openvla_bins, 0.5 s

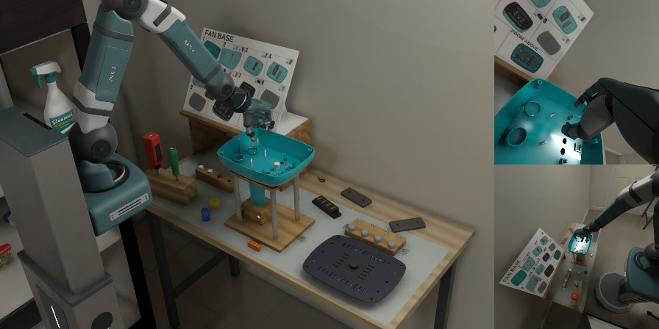R 42 -91 1737, 14 82 56, 81 -42 41, 27, tips 15 18 124, 15 76 126, 7 43 73. Base. Camera 1194, -7 -84 -54

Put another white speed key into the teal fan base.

61 108 183 137 98 119 73 128 128 128 128 128 128 128 128 128 128 128 128
